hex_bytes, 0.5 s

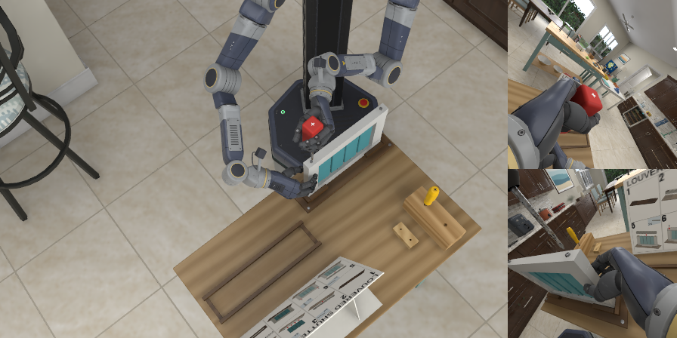R 42 1612 710, 70 47 54, 62 0 -79, 19, tips 15 29 124, 21 63 125, 4 63 125, -12 63 122, -27 60 109. L 17 1340 681, -71 11 -69, -70 0 72, 4, tips 14 -32 122, 22 -55 125, 5 -47 121, -13 -51 120, -27 -66 108. Base. Camera 1779, -7 91 41, 100 8 0

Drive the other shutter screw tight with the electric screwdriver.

7FF8037FB8008008009BA80D70E81D7FE8E180F8048BA8108038AB8037FA8A78008558037EB800800800FFF800800800800800800800800800800800800800800800800800800
